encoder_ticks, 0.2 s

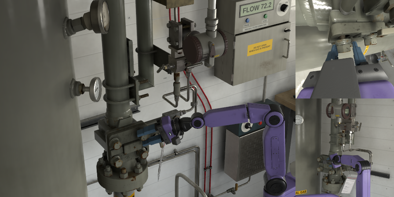R joints -49 38 1 99 5 10 71, 584 193 1313, 92 18 -35, -28 -29 -91, 43. Camera 150 1709 2285, 23 -86 -46, -97 -25 -3
1496,2483,2061,3179,2107,2159,2857,43

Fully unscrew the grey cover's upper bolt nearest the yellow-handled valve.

1497,2482,2061,3179,2107,2159,2857,30
